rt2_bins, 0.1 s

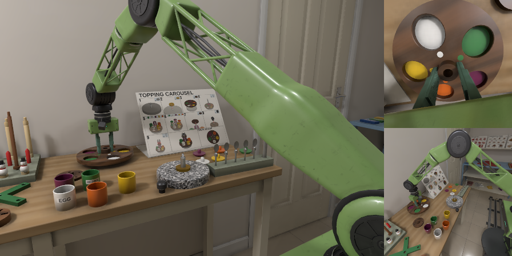R 964 261 35, 0 0 -100, -3 100 0, 39. Base. Camera -96 443 376, 85 -47 -23, -49 -87 0

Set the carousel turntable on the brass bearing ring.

0 126 126 138 128 128 128 184 128 128 128
